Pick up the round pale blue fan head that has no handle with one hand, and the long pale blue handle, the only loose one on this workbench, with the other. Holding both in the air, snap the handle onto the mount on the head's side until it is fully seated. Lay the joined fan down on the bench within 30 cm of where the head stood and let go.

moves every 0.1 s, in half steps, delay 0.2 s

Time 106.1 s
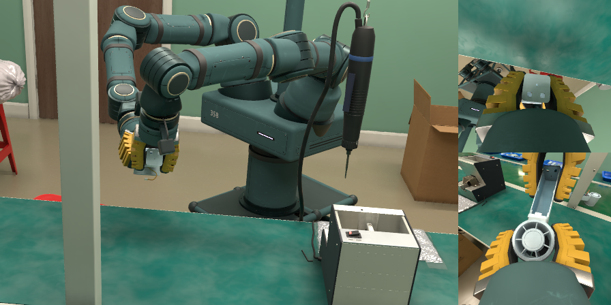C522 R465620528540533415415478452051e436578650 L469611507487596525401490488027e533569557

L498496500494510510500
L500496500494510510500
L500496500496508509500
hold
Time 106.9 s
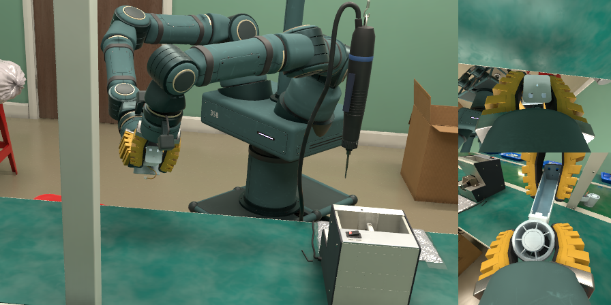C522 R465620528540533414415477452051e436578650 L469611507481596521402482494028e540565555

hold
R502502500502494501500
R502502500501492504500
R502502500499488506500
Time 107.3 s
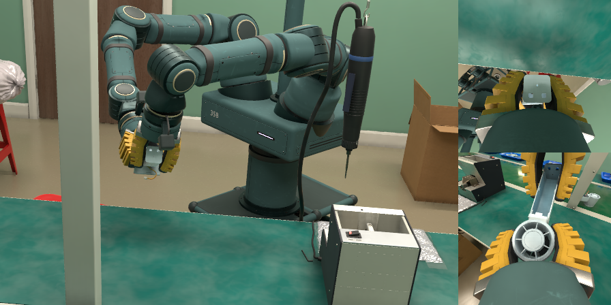C522 R465620528540533414415477452051e436578650 L469611507482596520402482494028e540565555

R502502500498488509500
R502500500498488511500 L499498502500504502500
R501500498498490511500
R501498498497490511500
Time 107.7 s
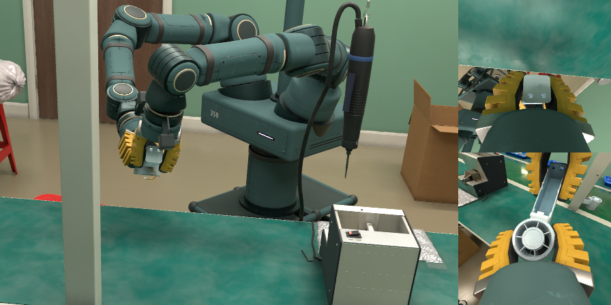C522 R465620528542534416419472448051e436577649 L469611507481596520402482495028e540565555

R503500497496490509500
R503498497498490509500
R504498499498490509500
hold
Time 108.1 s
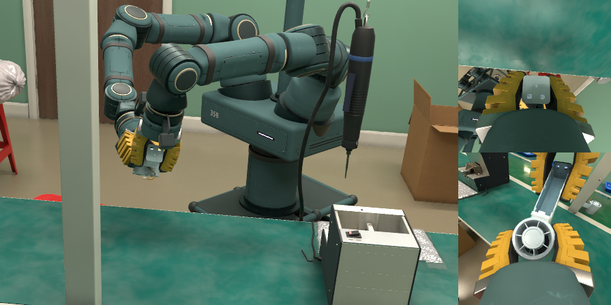C522 R465620528544535417424466445051e437577649 L469610507480596520402481495028e541564555

R506496499499494504500
R505496497
hold
hold
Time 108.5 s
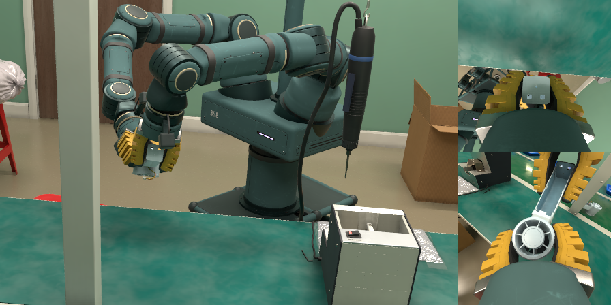C522 R465620528545536418426464444051e437577648 L469610507480596520402481495028e541564555

hold
R504498499499496502534
hold
hold
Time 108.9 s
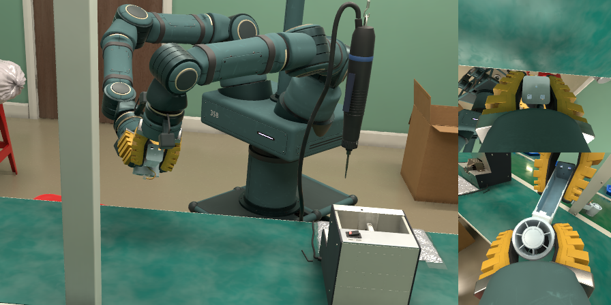C522 R465620528545536418426463443051e437576648 L469610507480596520402481495028e541564555

hold
hold
hold
hold
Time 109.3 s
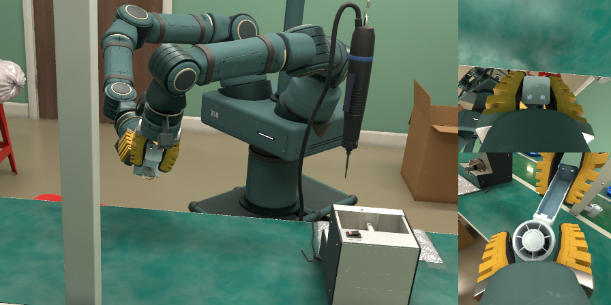C522 R466620528545536418427463443078e437577648 L469610507481596520402481496027e541564555

hold
R499498502
R496496507
R491492515
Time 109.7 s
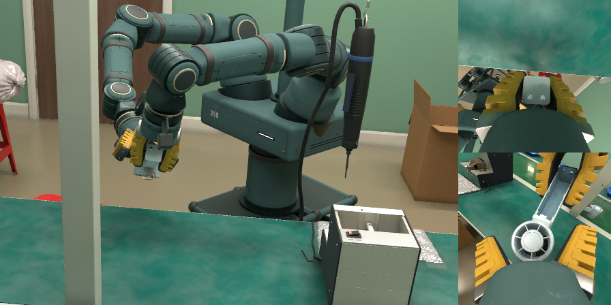C522 R465620528546536419427462442087e438577648 L469611507481596520402481496027e541565555

R487490522
R484488527
R484488529
R485488524
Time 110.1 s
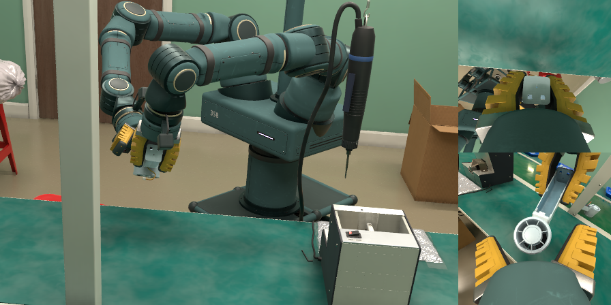C522 R463619531546536419427462442087e436575651 L469611507481596520402481496027e541565555

R488492519
R495494512
hold
R500500500
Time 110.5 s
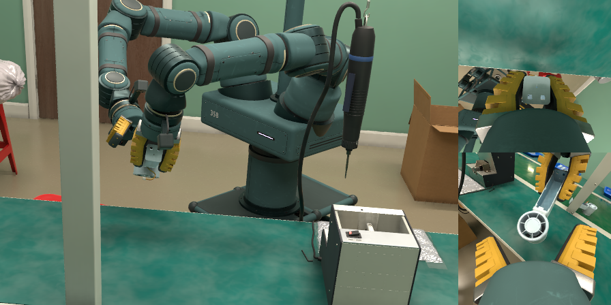C522 R461616536546536419427462442087e433573656 L469611507481596520402481496027e541565555

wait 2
R500502498501500498500 L502502500500498500500
R499502496 L504506499
R502502491503500497500 L505510497502494500500
R503502489503500497500 L509512494503492497500
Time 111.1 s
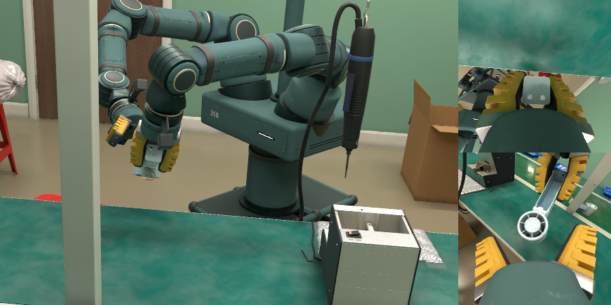C522 R461616536546536419427463442087e433572656 L469611507481596520402481495027e541564555

R507504486505500495500 L511516493503488497500
R506506484506500492500 L513518493503486497500
R508508482508500492500 L517520492505484497500
R509508479510500491500 L518522491505484497500
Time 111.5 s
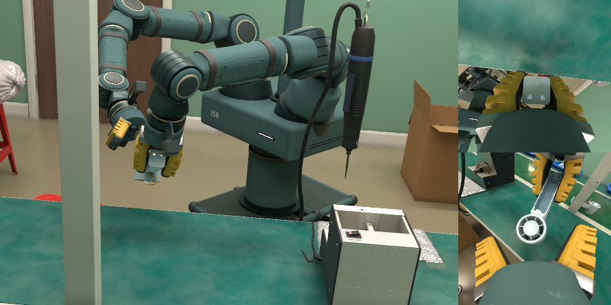C522 R461617535547537420427466442087e434572653 L470613507481596521402482491027e542566554

R511508477512500491500 L517522492505484497500
R511508477512500491500 L517522494505482497500
R511510477512502491500 L519524493505480497500
R513508476512502491500 L520526491505480497500
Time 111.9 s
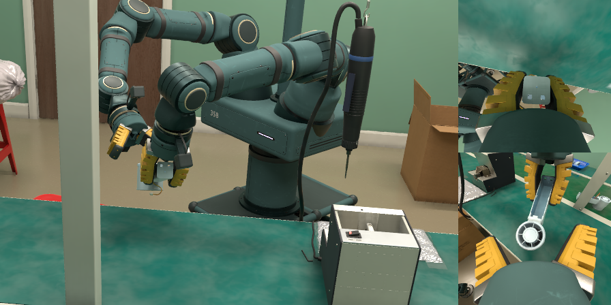C522 R463619530550539423424476439087e439572648 L474618505481596522404486478027e544567553

R515508478513500493500 L518524491505482497500
R513510478513500493500 L519524493505482497500
R513508478513500493500 L517524494505482497500
R513506478513500495500 L517522494505482497500
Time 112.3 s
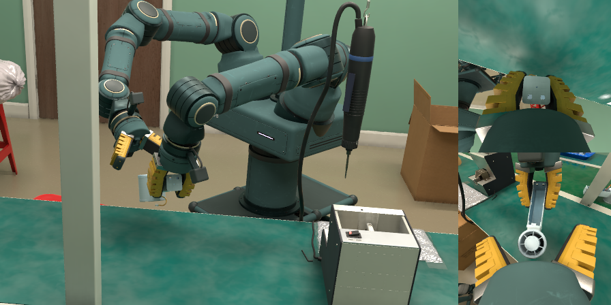C522 R466620525552543426423487438087e445572641 L478623503480595523407489464027e547569552

R512508483511500495500 L516520496505484497500
R511508485509500496500 L514518497505486497500
R509506487507500496500 L510516498503488497500
R508504490508500498500 L508512498502490500500
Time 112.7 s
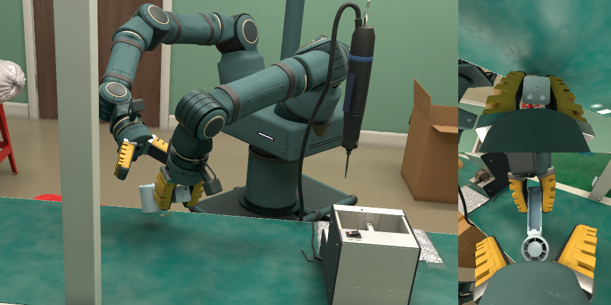C522 R468622521554547430423496437087e451574635 L482628502480595523413493452027e550570551

R506502492 L508508498502494500500
R503500495504500499500 L506504499502496500500
hold
hold
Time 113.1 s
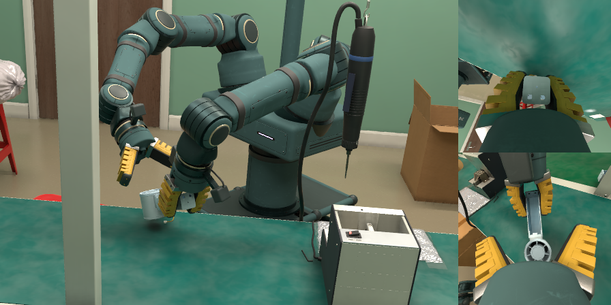C522 R470623518555550433423500437087e455575631 L484631501479595524416495445027e551571550

R500500500
hold
R500502500500502500486 L500500500
R500504500 L500504500
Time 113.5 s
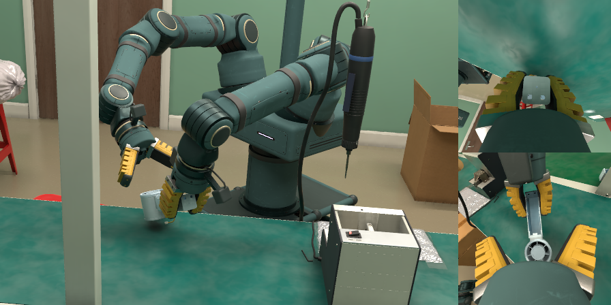C522 R470623518555550434423501437087e456575631 L484631501479595524417496445027e551572550

R498504500500500498467 L500510500
R498506500 L500514500
R500508500498500499463 L500512500
R500508500 L500506500
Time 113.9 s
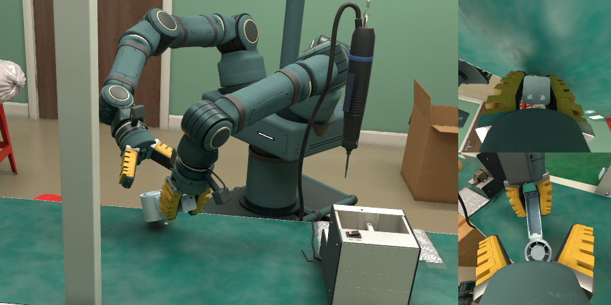C522 R470624518555550433422502437075e456576631 L484632501479595524417496445027e551572550

R500508500
R500504500
hold
hold
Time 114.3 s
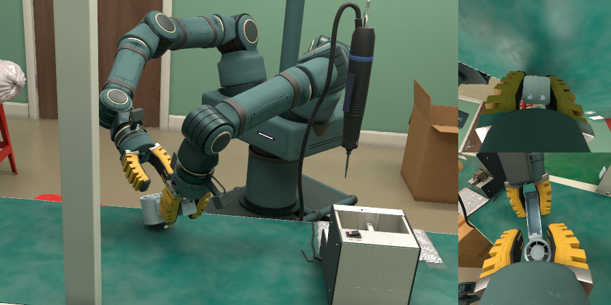C522 R470626518556549433422501437039e455577631 L484633501479595524417495445027e551573550

R500500500500500500497
hold
hold
R503502495
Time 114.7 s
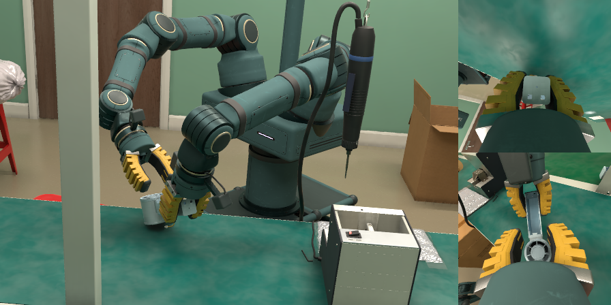C522 R470626518556549433422501437039e455577631 L484634501479595524417495445027e551573550

R506506490
R513512485
R516514482
R518516479
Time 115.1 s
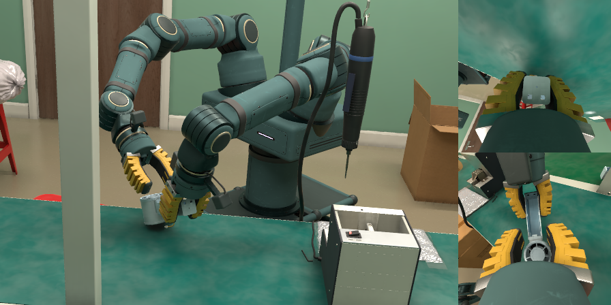C522 R471626517556549433422502437038e456578630 L484634501479595524417495445027e551573550

R516516480
R516516482
R514514482
R510512489
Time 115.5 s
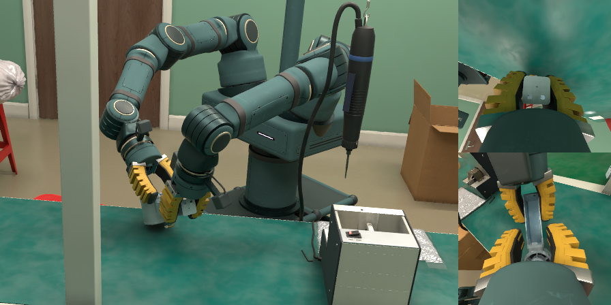C522 R474630513556549433422502437038e462583626 L484634501479595524417495445027e551573550

R503512497
R499508502
R497506503
hold
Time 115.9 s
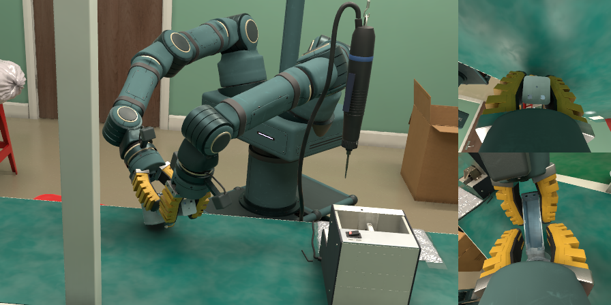C522 R476632511556549433422501437038e465587624 L484634501479595524417495445027e551573550

R498502500
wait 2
R497498505500500500496
R494494508
R490490511
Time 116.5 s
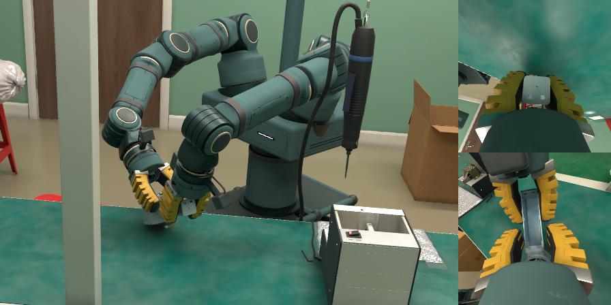C522 R476633511556549433422501437038e465588624 L484634501479595524417495445027e551573550

R492490510502500500495
hold
R499500502
R498504500
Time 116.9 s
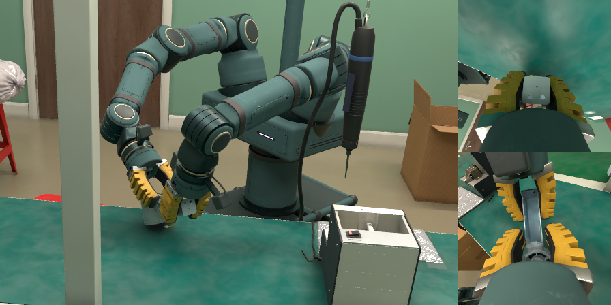C522 R474631513556549433422502437033e462584626 L484634501479595524417495445027e551573550

R497504503
R497506503
R497506503
hold
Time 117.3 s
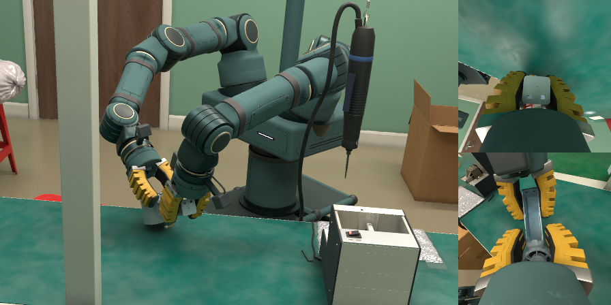C522 R474632514556549433422502437033e461584626 L484634501479595524417495445027e551573550

hold
hold
hold
L501500498
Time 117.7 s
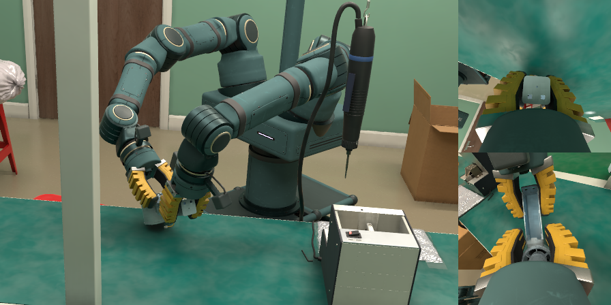C522 R474632514556549433422502437033e461584627 L484634501479595524417496445027e551573550

L503498495
L505498495
L507496494
L507494494
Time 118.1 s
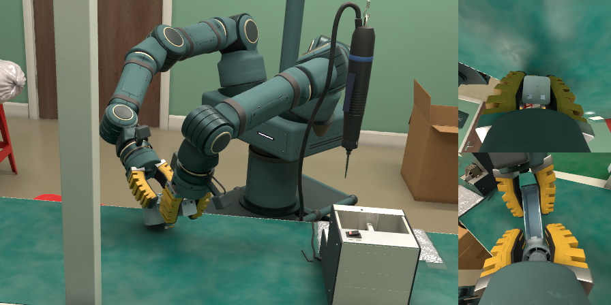C522 R474632514556549433422502437033e461585627 L484634501479595524417496445027e551573550

L506494492
R498500500 L506496492
L506496492
hold
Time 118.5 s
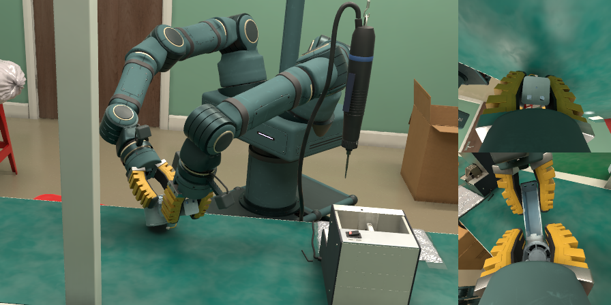C522 R474632514556549433422502437034e461585627 L485633500479595524417496445027e551573550

hold
hold
hold
hold
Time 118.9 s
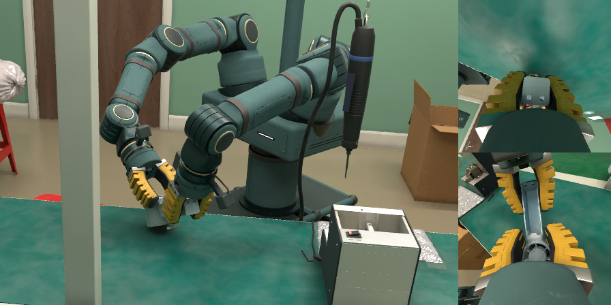C522 R474632514556549433422502437034e461585626 L485632499479595524417496445027e551573550

R497502503500500502494 L507498494
L508496492
R497504503 L510494489
R497506503500500500490 L511494487
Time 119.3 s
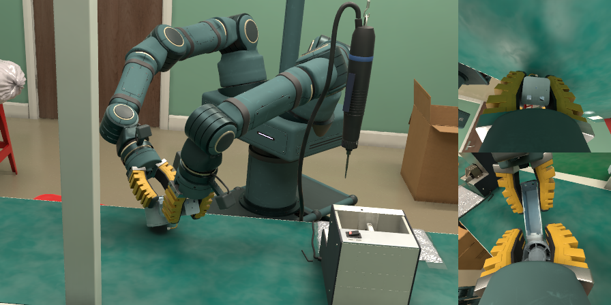C522 R474632514556549433422502437034e461584626 L486632499479595524417496445027e551573550

L513494486
L513494486
L513494486
R491510506500500502496
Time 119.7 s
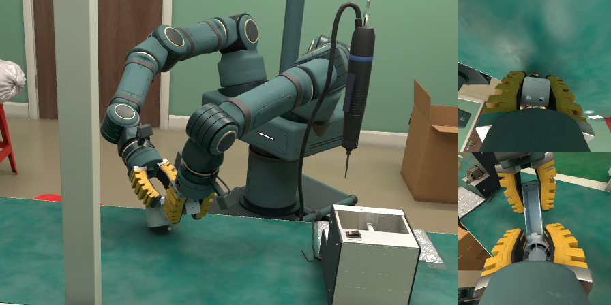C522 R475631513556548433422502437030e461584626 L486632498479595525416495445027e551574550

hold
hold
hold
hold
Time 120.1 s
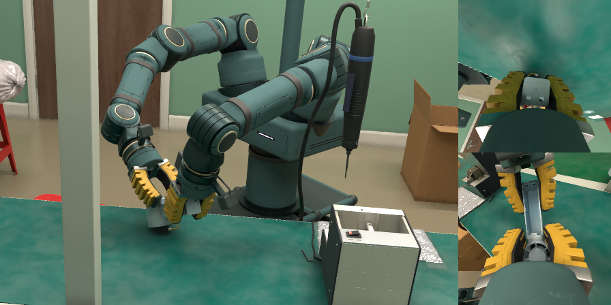C522 R475631513556548432422502437030e461585626 L486632498479595525416495445027e551574550

hold
hold
L513494486
L515492484
R489510507 L518490481
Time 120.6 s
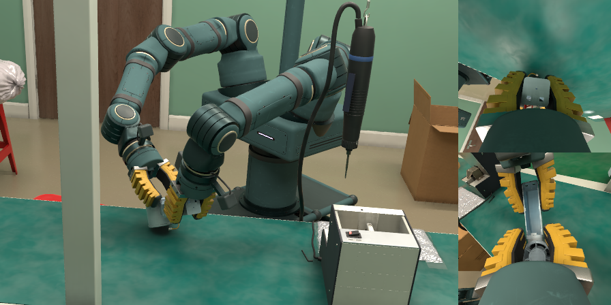C522 R475631513556548432422502437030e461585626 L486632498479595525416496445027e551574550

L519490479
L519490479
L519490479
hold
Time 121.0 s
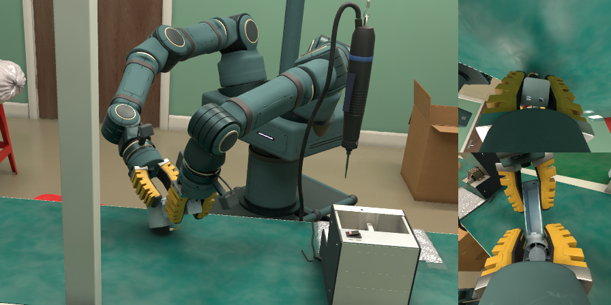C522 R475631513556548432423502437031e462585626 L487631497479594525416496445027e550574550

hold
hold
L518492481
R488518509 L520492481
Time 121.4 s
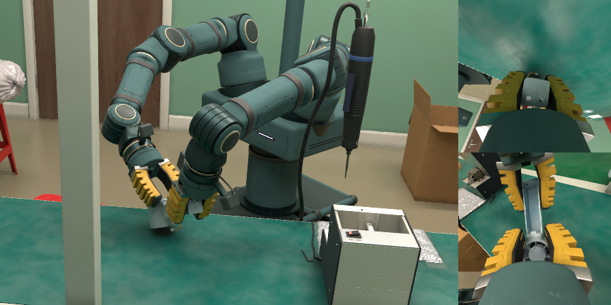C522 R475631513556547432423502437032e462585626 L487631497479594525416496446027e550575550

R488520509 L521492478
R488522509 L521490476
R487524507 L521490476
R487526507 L519492479
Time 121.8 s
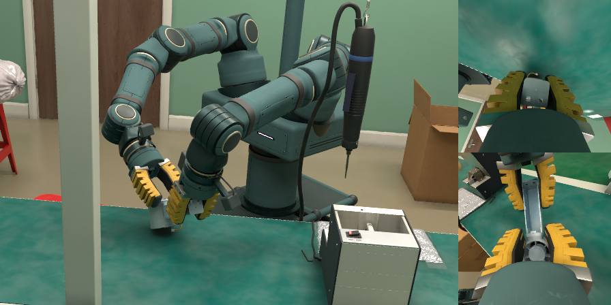C522 R475631513556547432423501437033e462585626 L488631496478594525416495446027e550575550

hold
L518492481
hold
hold
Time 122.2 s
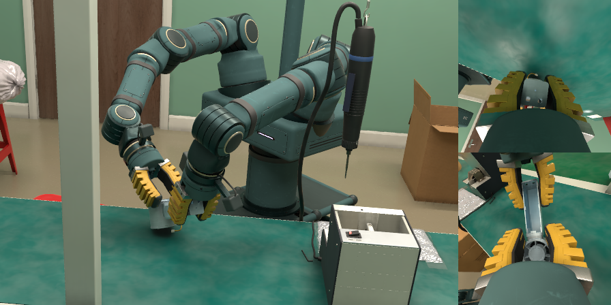C522 R476631513557547432423502437033e462586626 L488631495478594525416495446027e549576550

hold
hold
hold
hold
